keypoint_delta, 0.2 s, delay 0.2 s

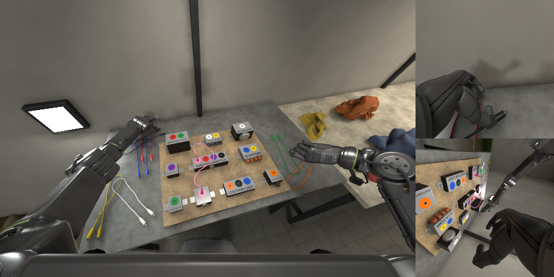R 320 401 290, -16 50 85, -98 0 -19, 23, tips 13 15 90, 13 64 92, 5 36 62, -8 33 55, -18 33 50. L -330 594 608, 24 89 38, 65 14 -74, 20, tips 13 -16 91, 14 -60 92, 5 -37 63, -8 -34 56, -18 -33 50. Base. Head 0 50. Camera 619, 0 77 64, 100 0 0

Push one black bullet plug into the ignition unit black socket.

R500500500505500501496500500t501499501i500500500m500500500l501500499 L497502488500498500514505484t501491500i501505499m500500500r500500500l500500499 B500500500 E499500
